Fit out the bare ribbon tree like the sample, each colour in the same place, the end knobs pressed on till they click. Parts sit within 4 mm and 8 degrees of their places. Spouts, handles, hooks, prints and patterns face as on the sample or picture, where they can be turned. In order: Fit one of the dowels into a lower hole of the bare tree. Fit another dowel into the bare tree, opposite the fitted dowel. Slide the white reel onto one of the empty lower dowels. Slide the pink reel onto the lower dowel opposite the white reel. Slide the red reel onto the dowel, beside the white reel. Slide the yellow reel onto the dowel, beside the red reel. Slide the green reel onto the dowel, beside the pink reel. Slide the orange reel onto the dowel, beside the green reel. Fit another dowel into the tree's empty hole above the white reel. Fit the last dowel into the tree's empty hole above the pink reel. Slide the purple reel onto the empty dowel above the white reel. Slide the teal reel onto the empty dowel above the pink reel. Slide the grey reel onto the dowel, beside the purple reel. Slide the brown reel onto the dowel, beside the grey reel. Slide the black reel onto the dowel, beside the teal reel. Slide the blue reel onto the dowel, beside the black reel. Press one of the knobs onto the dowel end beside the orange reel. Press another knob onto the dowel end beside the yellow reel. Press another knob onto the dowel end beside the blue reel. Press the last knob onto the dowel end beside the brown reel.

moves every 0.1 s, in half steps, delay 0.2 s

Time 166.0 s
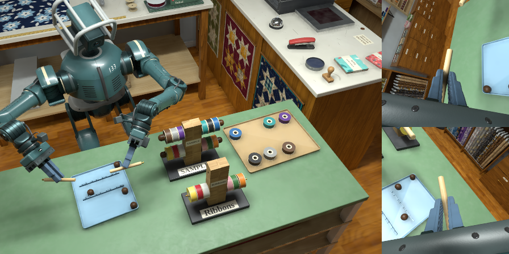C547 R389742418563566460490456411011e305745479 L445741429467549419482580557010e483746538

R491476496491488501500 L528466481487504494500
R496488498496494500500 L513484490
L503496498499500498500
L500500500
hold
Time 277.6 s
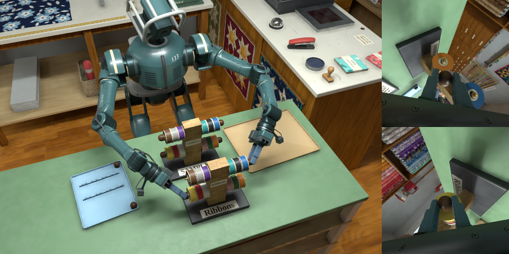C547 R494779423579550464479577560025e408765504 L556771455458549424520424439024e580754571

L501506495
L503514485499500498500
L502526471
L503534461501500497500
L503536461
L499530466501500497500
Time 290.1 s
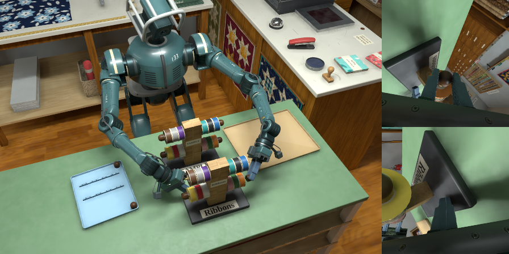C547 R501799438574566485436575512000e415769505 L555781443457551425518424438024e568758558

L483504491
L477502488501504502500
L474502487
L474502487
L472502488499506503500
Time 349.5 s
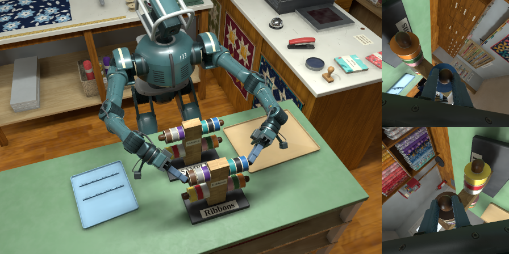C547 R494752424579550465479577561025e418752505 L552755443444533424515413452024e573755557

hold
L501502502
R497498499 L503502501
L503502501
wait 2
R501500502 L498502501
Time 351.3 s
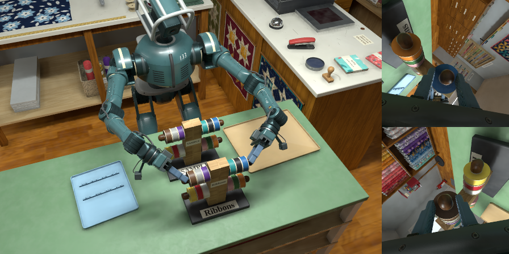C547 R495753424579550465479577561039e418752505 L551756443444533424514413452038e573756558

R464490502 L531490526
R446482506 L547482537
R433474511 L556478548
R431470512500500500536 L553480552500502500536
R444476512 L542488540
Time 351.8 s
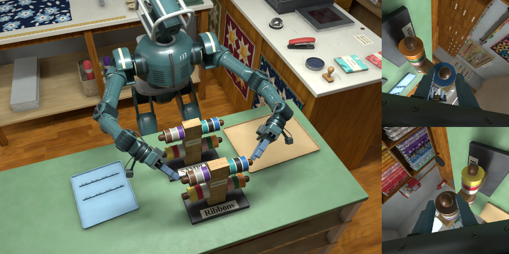C547 R484749425579549465479577561039e409753506 L561753451445533424514413452038e580756564

R463484508 L526496524
R481492504
hold
L500500500
hold
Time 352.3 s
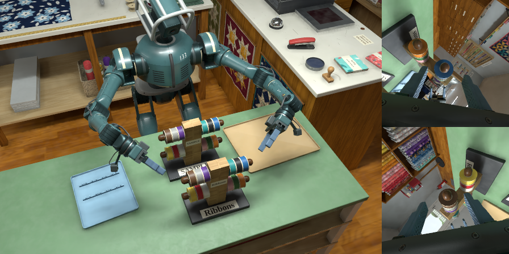C547 R475746427579550465479577561075e403753507 L567751457444533424514413452074e585757569

hold
hold
hold
hold
hold
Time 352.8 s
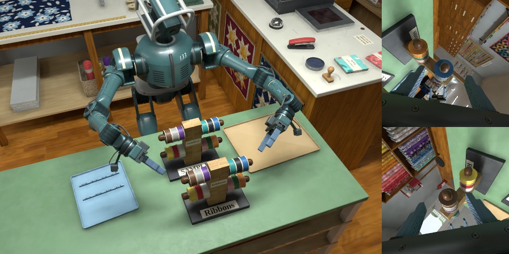C547 R475746427579550465479577561075e403753507 L567751457444533424514413452074e585757569

hold
hold
hold
hold
hold
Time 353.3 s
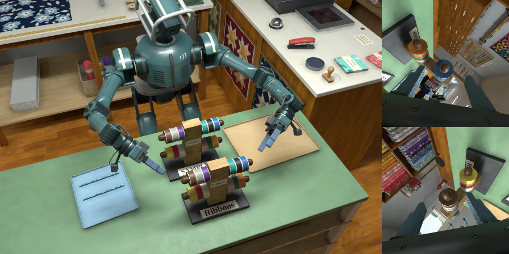C547 R475746427579550465479577561075e403753507 L567751457444533424514413452074e585757569

done
